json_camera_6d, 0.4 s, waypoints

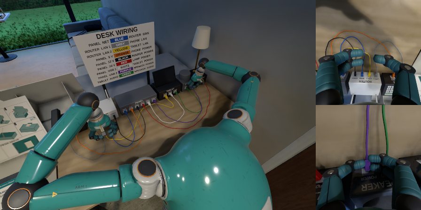R 273 -134 1127, -16 64 75, -88 25 -40, 6, tips 0 -15 129, 12 7 130, -12 10 130. L -247 151 678, 2 69 73, -88 36 -32, 20, tips 0 19 129, 12 -18 131, -12 -18 131. Base. Camera 754, -1 -69 -72
{"right": {"position": [0.273, -0.134, 1.127], "rotation": [0.445, 0.728, -0.522, -0.881, 0.249, -0.402], "gripper": 0.006, "thumb": [0.000, -0.015, 0.129], "index": [0.012, 0.007, 0.130], "middle": [-0.012, 0.010, 0.130]}, "left": {"position": [-0.247, 0.151, 0.678], "rotation": [0.482, 0.631, -0.608, -0.876, 0.360, -0.321], "gripper": 0.020, "thumb": [0.000, 0.019, 0.129], "index": [0.012, -0.018, 0.131], "middle": [-0.012, -0.018, 0.131]}, "base": [0.000, 0.000, 0.000]}

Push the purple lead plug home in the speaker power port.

{"right": {"position": [0.276, -0.136, 1.125], "rotation": [0.522, 0.615, -0.591, -0.852, 0.343, -0.396], "gripper": 0.000, "thumb": [0.000, -0.004, 0.123], "index": [0.012, -0.001, 0.126], "middle": [-0.012, 0.000, 0.125]}, "left": {"position": [-0.247, 0.150, 0.678], "rotation": [0.482, 0.631, -0.608, -0.876, 0.360, -0.321], "gripper": 0.021, "thumb": [0.000, 0.019, 0.129], "index": [0.012, -0.018, 0.131], "middle": [-0.012, -0.018, 0.131]}, "base": [0.000, 0.000, 0.000]}
